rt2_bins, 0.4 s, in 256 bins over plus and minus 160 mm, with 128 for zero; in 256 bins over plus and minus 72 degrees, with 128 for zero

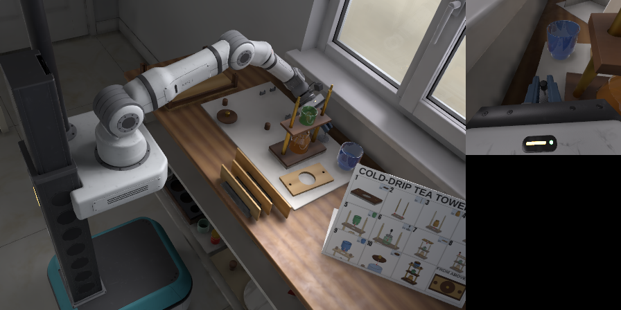R 808 -138 831, 23 -83 -50, -96 -27 0, 13. Base. Camera -242 -906 1884, 44 54 -71, 84 -53 11

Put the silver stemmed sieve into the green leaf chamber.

0 128 128 130 128 128 128 255 128 128 128
